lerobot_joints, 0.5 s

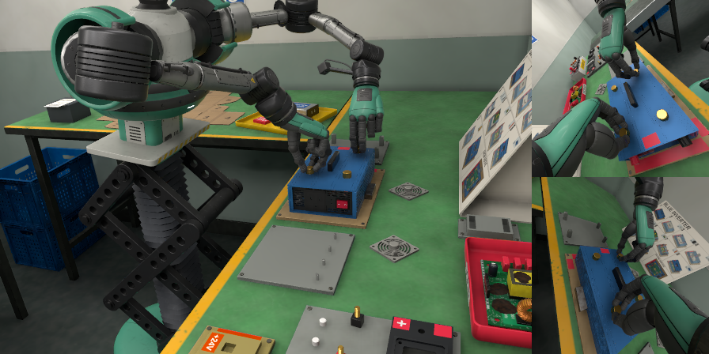R joints 110 49 -116 131 53 -46 56, 402 -42 93, 0 0 -100, 74 67 0, 8, tips 15 35 124, 25 58 125, 5 59 125, -10 43 56, -22 42 51. L joints 102 50 -107 100 116 -47 -45, 485 99 92, 1 2 -100, -13 99 2, 9, tips 16 -35 124, 23 -59 126, 5 -58 125, -10 -43 56, -22 -42 51. Torso joints 242. Base. Camera 680 -938 492, -36 84 -41, 93 36 -8
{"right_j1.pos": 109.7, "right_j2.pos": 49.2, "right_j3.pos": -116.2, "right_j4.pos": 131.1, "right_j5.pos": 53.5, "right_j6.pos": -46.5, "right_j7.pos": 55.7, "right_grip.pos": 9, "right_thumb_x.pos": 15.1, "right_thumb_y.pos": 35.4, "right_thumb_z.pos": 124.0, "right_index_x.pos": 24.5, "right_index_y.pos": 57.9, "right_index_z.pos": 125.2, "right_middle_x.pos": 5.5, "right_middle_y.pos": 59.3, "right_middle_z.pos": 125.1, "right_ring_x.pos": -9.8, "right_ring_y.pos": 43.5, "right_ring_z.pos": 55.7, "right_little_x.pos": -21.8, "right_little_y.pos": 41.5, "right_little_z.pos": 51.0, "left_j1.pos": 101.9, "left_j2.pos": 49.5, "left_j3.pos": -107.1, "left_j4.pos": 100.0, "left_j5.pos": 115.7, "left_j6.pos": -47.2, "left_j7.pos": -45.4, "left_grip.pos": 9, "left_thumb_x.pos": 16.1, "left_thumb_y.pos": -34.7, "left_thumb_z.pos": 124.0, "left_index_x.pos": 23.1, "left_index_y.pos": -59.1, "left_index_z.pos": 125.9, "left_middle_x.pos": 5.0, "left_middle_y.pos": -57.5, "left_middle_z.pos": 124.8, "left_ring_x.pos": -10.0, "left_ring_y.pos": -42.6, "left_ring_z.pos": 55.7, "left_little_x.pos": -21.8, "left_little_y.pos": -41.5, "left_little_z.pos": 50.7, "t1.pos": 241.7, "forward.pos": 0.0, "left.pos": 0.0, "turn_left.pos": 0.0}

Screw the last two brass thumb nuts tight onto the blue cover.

{"right_j1.pos": 100.3, "right_j2.pos": 29.4, "right_j3.pos": -106.0, "right_j4.pos": 126.9, "right_j5.pos": 51.1, "right_j6.pos": -95.8, "right_j7.pos": 120.7, "right_grip.pos": 0, "right_thumb_x.pos": 18.3, "right_thumb_y.pos": 59.0, "right_thumb_z.pos": 114.2, "right_index_x.pos": 21.1, "right_index_y.pos": 43.6, "right_index_z.pos": 119.1, "right_middle_x.pos": 5.3, "right_middle_y.pos": 47.2, "right_middle_z.pos": 119.3, "right_ring_x.pos": -9.9, "right_ring_y.pos": 43.7, "right_ring_z.pos": 55.4, "right_little_x.pos": -21.1, "right_little_y.pos": 40.6, "right_little_z.pos": 51.4, "left_j1.pos": 95.2, "left_j2.pos": 28.4, "left_j3.pos": -99.4, "left_j4.pos": 69.8, "left_j5.pos": 126.9, "left_j6.pos": -89.8, "left_j7.pos": -107.1, "left_grip.pos": 0, "left_thumb_x.pos": 15.9, "left_thumb_y.pos": -55.9, "left_thumb_z.pos": 114.9, "left_index_x.pos": 21.0, "left_index_y.pos": -43.2, "left_index_z.pos": 119.0, "left_middle_x.pos": 5.6, "left_middle_y.pos": -47.9, "left_middle_z.pos": 119.7, "left_ring_x.pos": -10.2, "left_ring_y.pos": -42.7, "left_ring_z.pos": 55.6, "left_little_x.pos": -21.2, "left_little_y.pos": -41.3, "left_little_z.pos": 51.0, "t1.pos": 242.0, "forward.pos": -0.1, "left.pos": 0.0, "turn_left.pos": 0.0}
